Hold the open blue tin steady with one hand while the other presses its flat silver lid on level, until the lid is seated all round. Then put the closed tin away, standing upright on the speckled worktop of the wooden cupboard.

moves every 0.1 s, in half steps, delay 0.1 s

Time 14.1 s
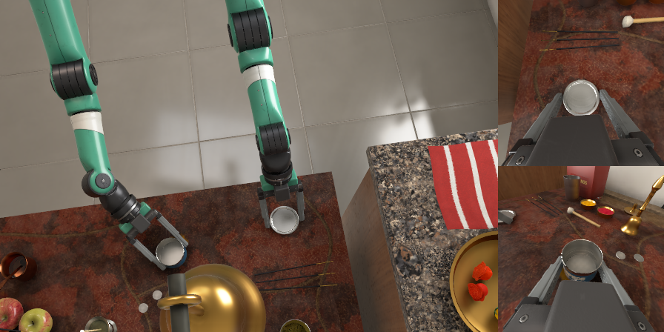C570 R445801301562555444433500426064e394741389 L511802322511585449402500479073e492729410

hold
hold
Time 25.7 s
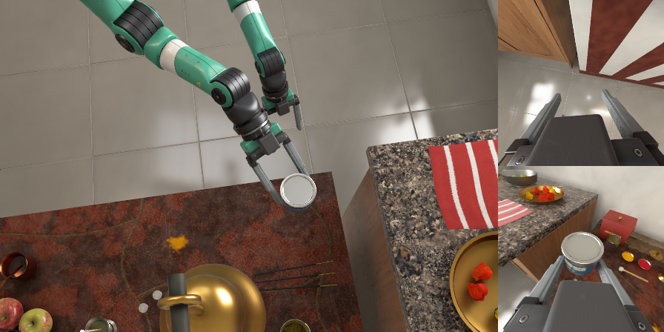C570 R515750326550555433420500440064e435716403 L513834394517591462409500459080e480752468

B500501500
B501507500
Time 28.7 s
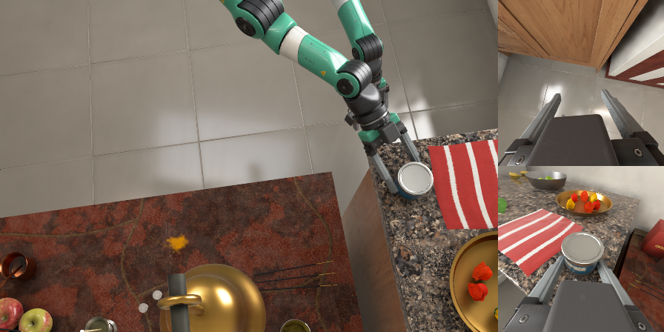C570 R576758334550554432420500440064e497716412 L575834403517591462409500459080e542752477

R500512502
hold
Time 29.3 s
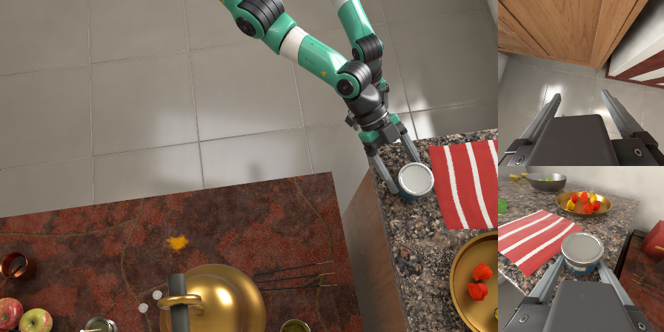C570 R576758334551553432420500440064e497716412 L575834403517591462409500459080e542752477

R497510503503500503516
hold
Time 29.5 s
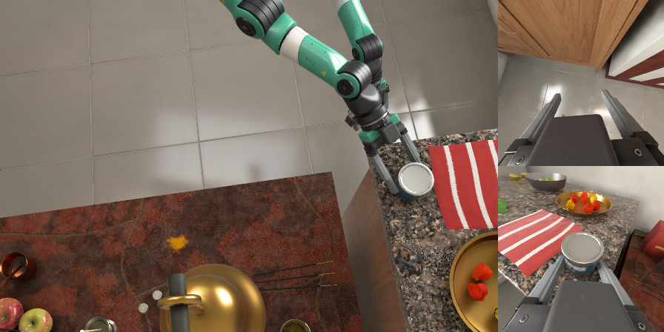C570 R576759334550553432420500440065e497716412 L575834403517591462409500459080e542752477

hold
hold
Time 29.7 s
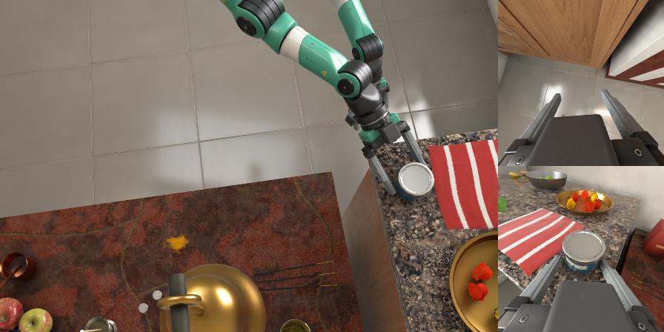C570 R576759334550554433420500440079e497716412 L575834403517591462409500459080e542752477

hold
R493498505
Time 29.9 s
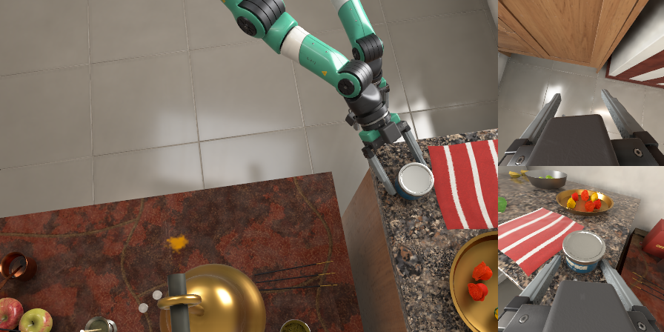C570 R576759334550554433420500440079e497716412 L575834403517591462409500459080e542752477

R485490515500500500500
R472482535498500500500
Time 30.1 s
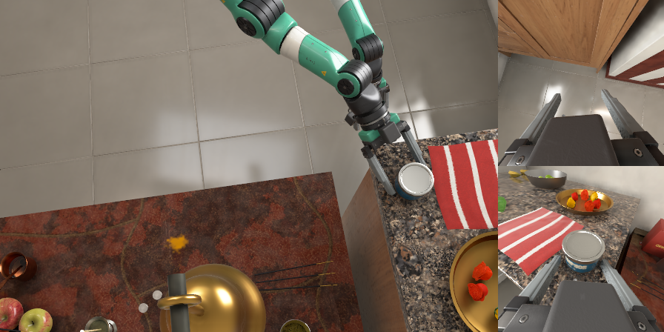C570 R575759335550555433420500440080e497716412 L575834403517591462409500459080e542752477

R462476553495500497500
R450474571490500492500
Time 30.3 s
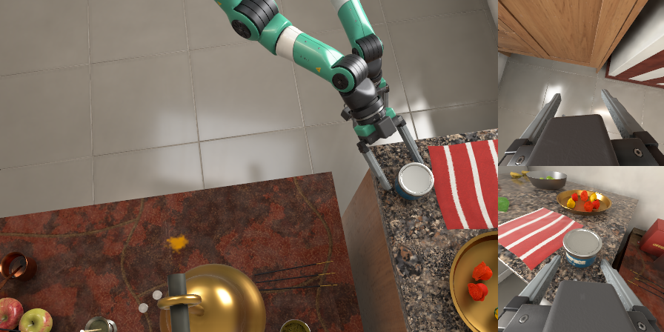C570 R572756340550554432420500440080e492726417 L575834403517591462409499459080e542752477

R440472579486500489500
R446474570486500489500
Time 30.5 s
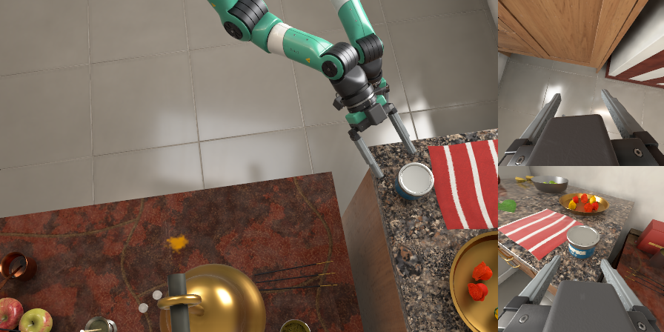C570 R567754347552549430420500440080e485735424 L575834403517591462409499459080e542752477

R460480551488500491500
R482488527
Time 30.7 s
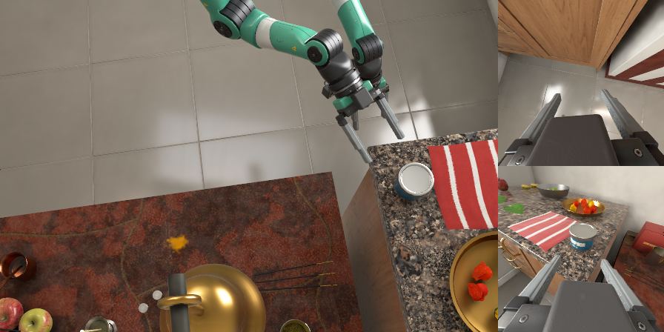C570 R562752352554545429420500440080e480740428 L575834403516591462409499459080e542752477

hold
hold
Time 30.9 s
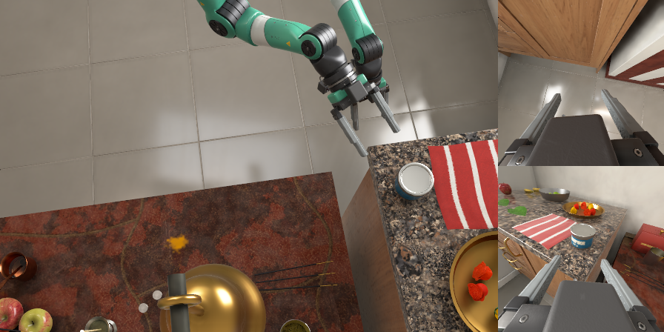C570 R562751354554543428420500440080e479741430 L575834403517591462409499459080e542752477

hold
hold
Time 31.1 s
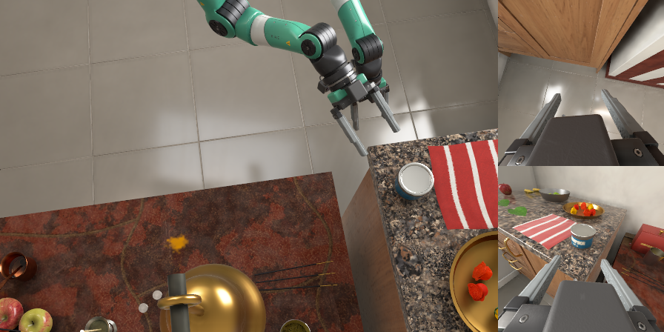C570 R562751353554543428420500440080e479741430 L575834403517591462409500459080e542752477

hold
hold
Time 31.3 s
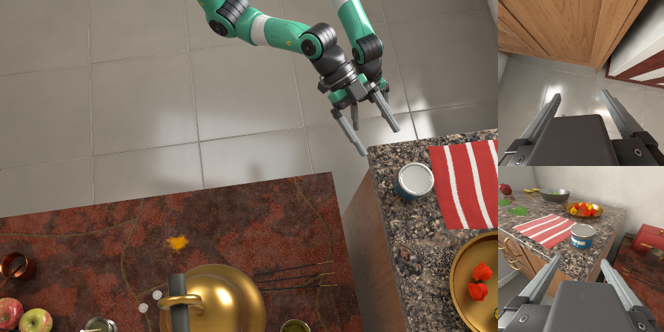C570 R562751354554543428420500440080e479741430 L575834403517591462409500459080e542752477

hold
hold
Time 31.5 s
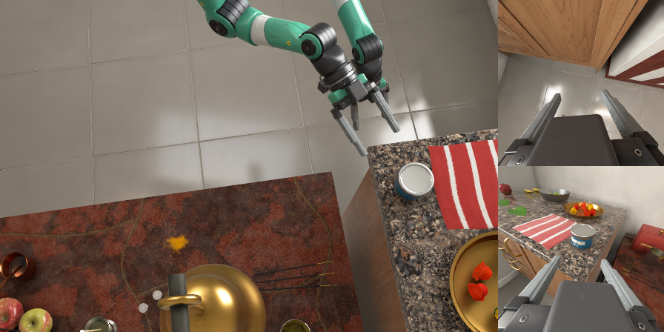C570 R562751353554543428420500440080e479741430 L575834403517591462409500459080e542752477

hold
hold
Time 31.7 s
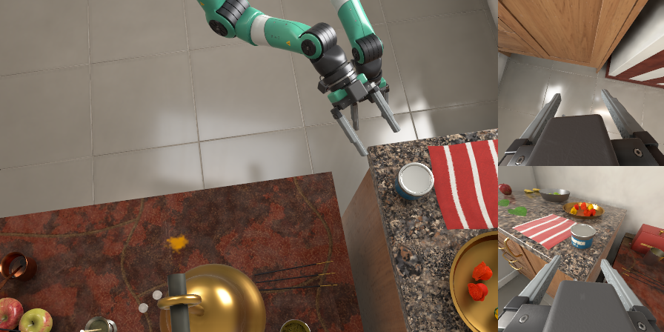C570 R562751353554543428420500440080e479741430 L575834403517591462409500459080e542752477

hold
hold
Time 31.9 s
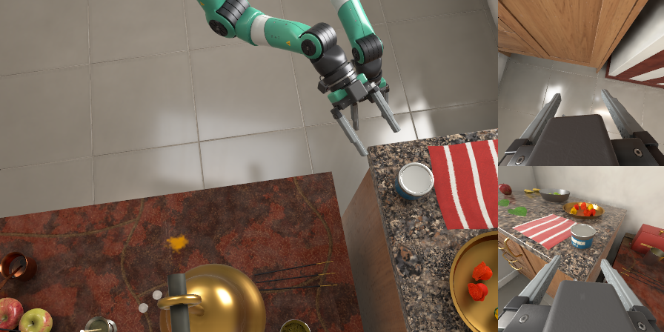C570 R562751353554543428420500440080e479741430 L575834403517591462409500459080e542752477

hold
hold
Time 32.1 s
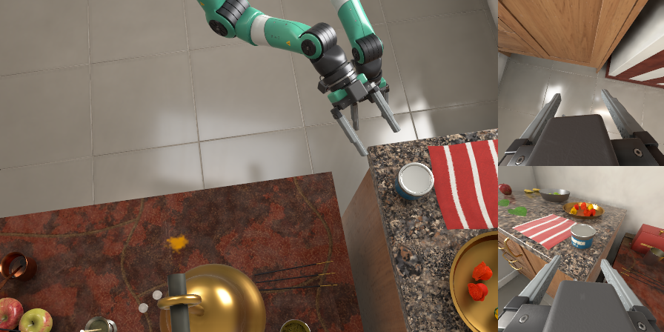C570 R562751353554543428420500440080e479741430 L575834403517591462409500459080e542752477

hold
hold
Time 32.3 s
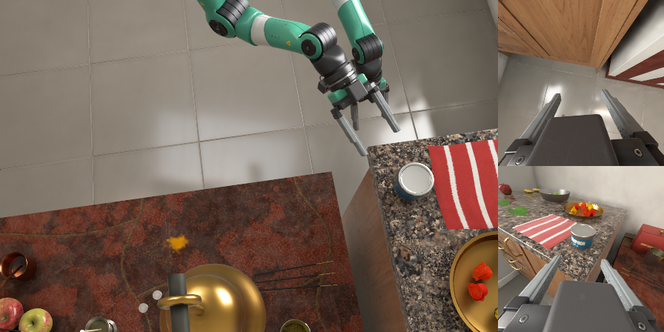C570 R562751353554543428420500440080e479741430 L575834403517591462409500459080e542752477

done
